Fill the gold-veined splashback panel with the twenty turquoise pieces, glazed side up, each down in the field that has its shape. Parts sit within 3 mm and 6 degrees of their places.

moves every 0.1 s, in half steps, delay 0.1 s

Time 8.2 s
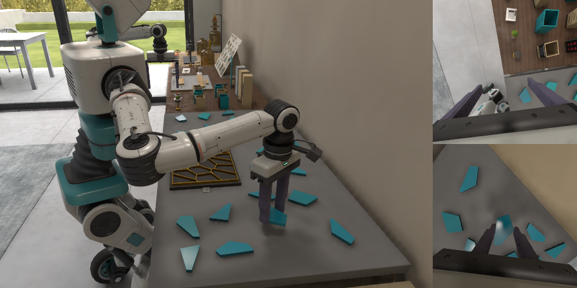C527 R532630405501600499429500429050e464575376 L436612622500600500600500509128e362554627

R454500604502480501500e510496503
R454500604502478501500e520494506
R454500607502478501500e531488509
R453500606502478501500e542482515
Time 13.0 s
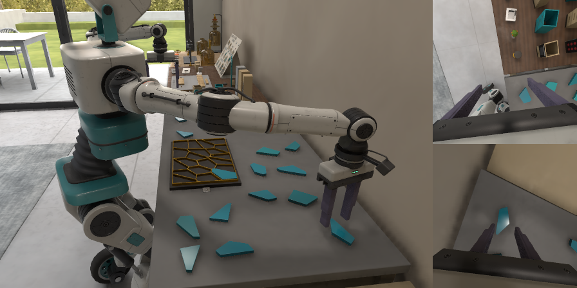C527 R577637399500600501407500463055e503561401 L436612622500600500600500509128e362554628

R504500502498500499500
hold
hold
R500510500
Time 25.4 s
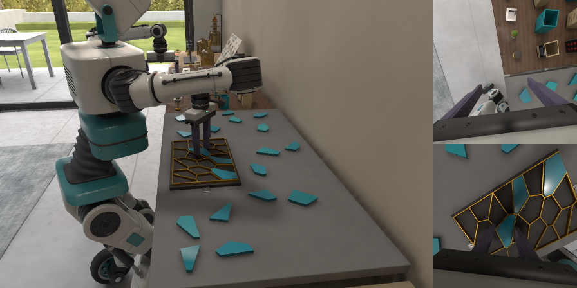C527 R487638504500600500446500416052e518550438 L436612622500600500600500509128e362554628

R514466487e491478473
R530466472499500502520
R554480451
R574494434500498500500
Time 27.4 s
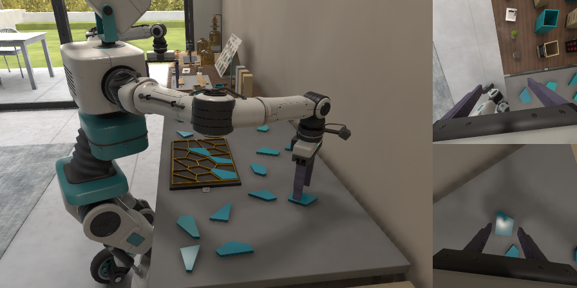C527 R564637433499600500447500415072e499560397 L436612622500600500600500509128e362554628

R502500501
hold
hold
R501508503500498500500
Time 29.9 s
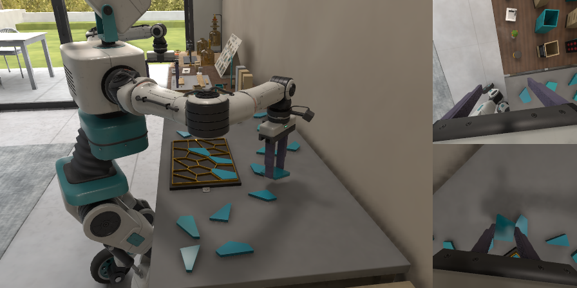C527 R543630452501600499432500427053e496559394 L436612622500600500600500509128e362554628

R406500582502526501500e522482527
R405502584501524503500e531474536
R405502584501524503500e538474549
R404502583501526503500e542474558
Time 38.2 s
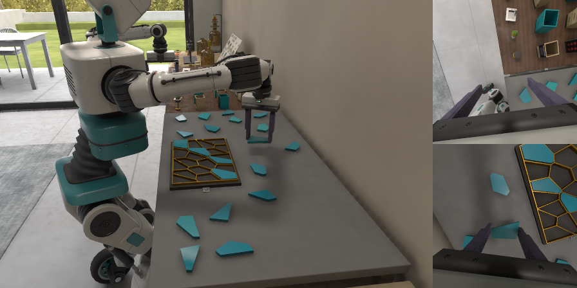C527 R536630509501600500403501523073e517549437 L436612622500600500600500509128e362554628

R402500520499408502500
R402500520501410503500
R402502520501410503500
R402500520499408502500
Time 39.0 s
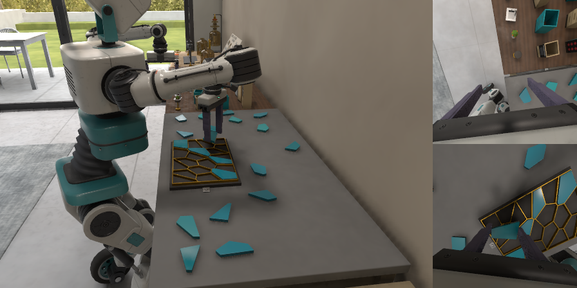C527 R493630517501600499463500407073e518546450 L436612622500600500600500509128e362554628

R437516513501440503500
R458524508502462501500
R480522503500482500500
R495514502
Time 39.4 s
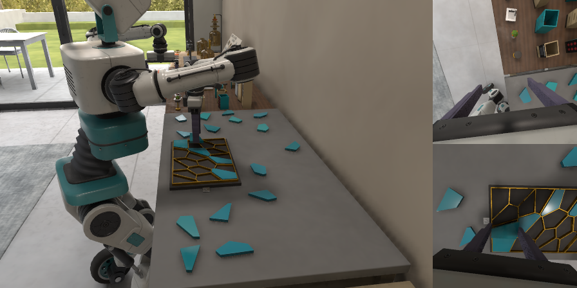C527 R481633520500600500500500400073e518548457 L436612622500600500600500509128e362554628

R500506500
hold
R500500500
hold
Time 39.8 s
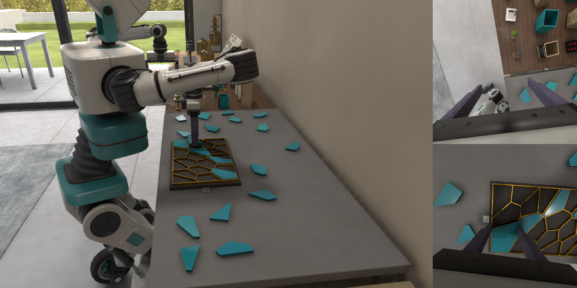C527 R480635520500600500502500400073e518549458 L436612622500600500600500509128e362554628

hold
R502502501
R502504501
R500508500
R500512500
R500512500
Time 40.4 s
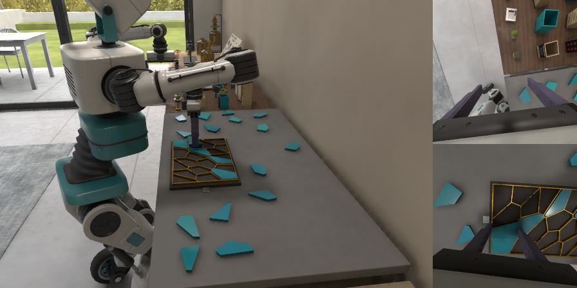C527 R480636520500600500502500400073e518550458 L436612622500600500600500509128e362554628

R500508500502500501510
R500504500502500501508
hold
hold
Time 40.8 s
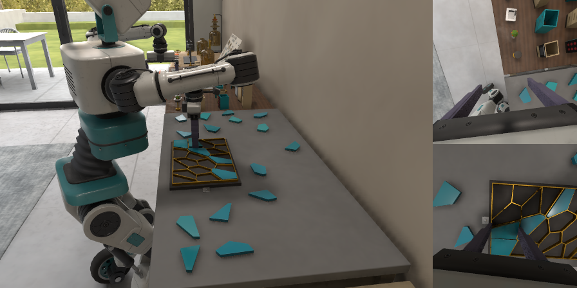C527 R480638520500600500502500400073e518551458 L436612622500600500600500509128e362554628

hold
hold
hold
hold
R500486500
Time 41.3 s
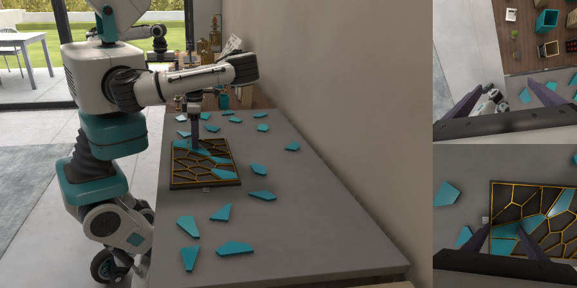C527 R480638520500600500502500400081e518551458 L436612622500600500600500509128e362554628

R501474503
R505470516498506499500e495476511
R512474538498514499485
R522484567500522500500
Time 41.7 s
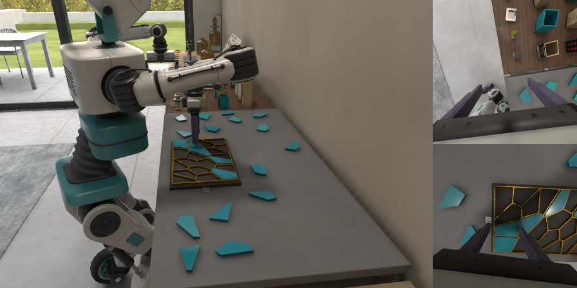C527 R481632522500600500499500400081e518548458 L436612622500600500600500509128e362554628

R528496591500530500500
R533500607500534500500
R536502615502536501500
R535510612503536499500
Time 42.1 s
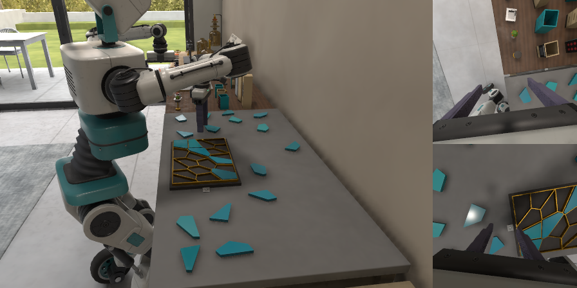C527 R489631547499600499472499404066e513549477 L436612622500600500600500509128e362554628

R532518600503532499500
R524526575501524498500
R518528549502516496500
R508518524504508497500
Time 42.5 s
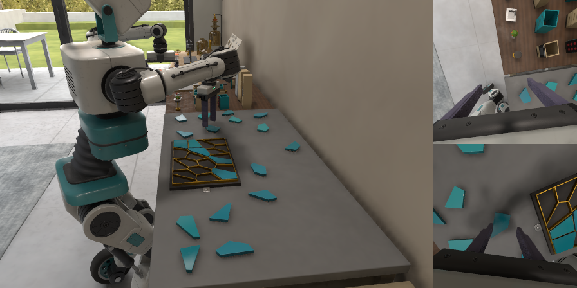C527 R494636563499600498455498410066e508554490 L436612622500600500600500509128e362554628

R504506506
hold
hold
R499510502
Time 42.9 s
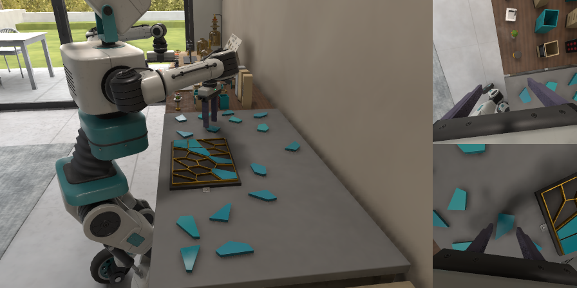C527 R494637564500600500454500411066e507555492 L436612622500600500600500509128e362554628

R499518502
R500522500
R502520501
R500514500
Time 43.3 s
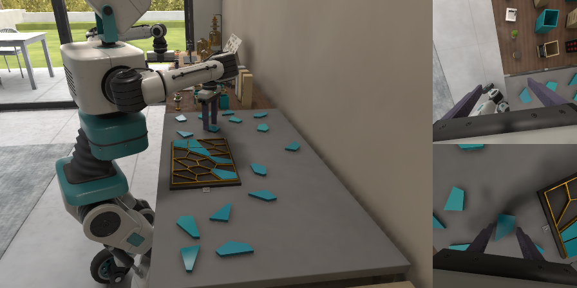C527 R494641565500600500454500411066e507557492 L436612622500600500600500509128e362554628

R500508500500500500460
R500504500500500500460
R500500500500500500460
R500500500500500500460
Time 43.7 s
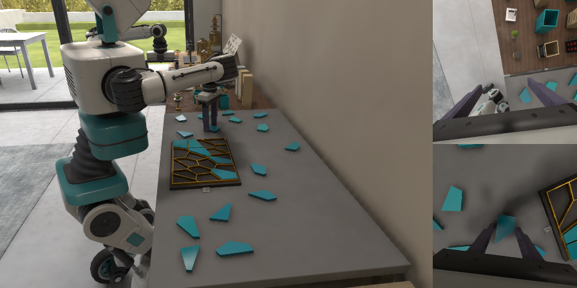C527 R495642565500600500454500411051e507558492 L436612622500600500600500509128e362554628

R500500500500500500490
R500500500500500500490
R500496500500500500490
R500484500
R500468496500498500500
R502450479500490500500e510464476
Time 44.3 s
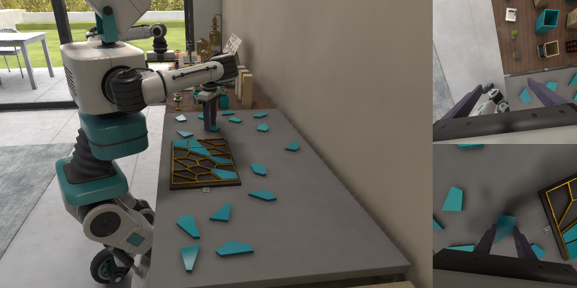C527 R494640564500600500454500411047e507556492 L436612622500600500600500509128e362554628

R508440454500480500500
R511456416500466500500
R515482387499452502500
R517496374497446501500
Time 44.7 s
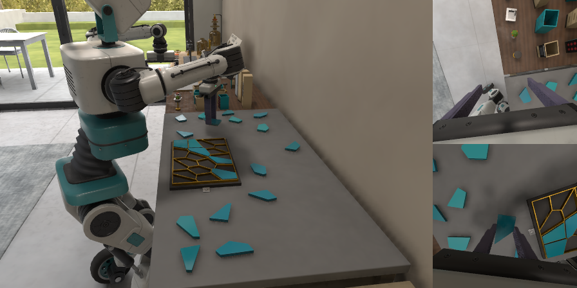C527 R496630551501600501473501404047e514549475 L436612622500600500600500509128e362554628

R515502378497448501500
R512516405497460501500
R508526437497474501500
R504524471497486501500
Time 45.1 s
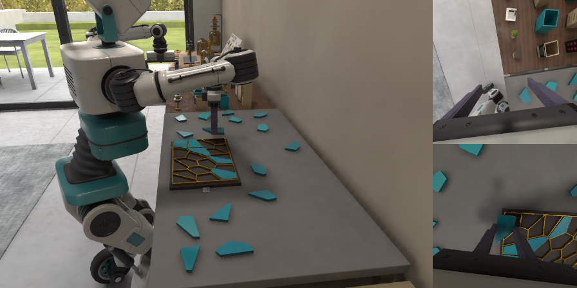C527 R499632527500600501507501400047e519551455 L436612622500600500600500509128e362554627

R502516492e500502500
hold
hold
hold
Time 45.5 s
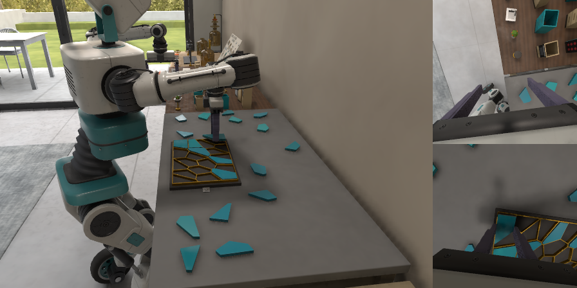C527 R500635525500600500511500401047e519551454 L436612622500600500600500509128e362554628

R500502500
R500506500
R498512499
R498518499
R500516500
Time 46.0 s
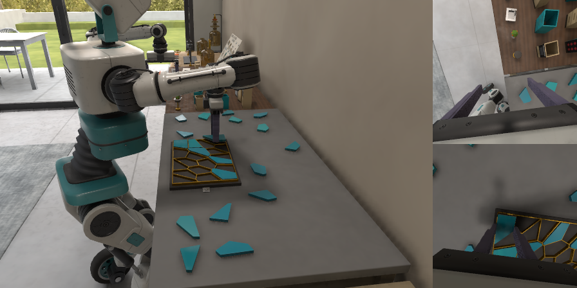C527 R500637525500600500511500401047e519553455 L436612622500600500600500509128e362554628

R500510500500502500510
R500504500501500498508
hold
R499500502500500500500
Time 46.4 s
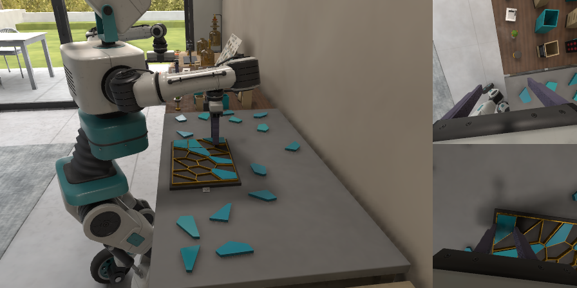C527 R500639525500600500510500401052e519553455 L436612622500600500600500509128e362554628

hold
hold
R500486500
R500468500500502500500
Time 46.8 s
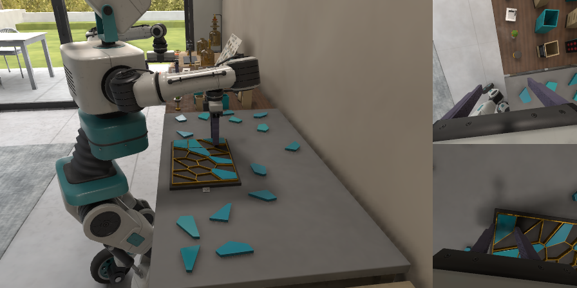C527 R499639525500600500510500401055e519553455 L436612622500600500600500509128e362554628

R502450501500512500500
R500436500500526500500
R500420500500548500500
R500414500500562500500e488450492
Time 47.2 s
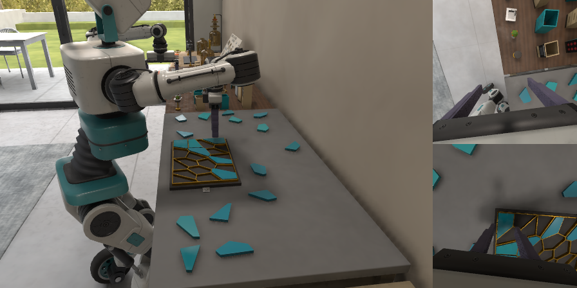C527 R500628525500600500500500400055e518548453 L436612622500600500600500509128e362554628

R500428500500552500500e488456494
R500450500499534502500e490470497
R500476500499516502500e496486498
hold
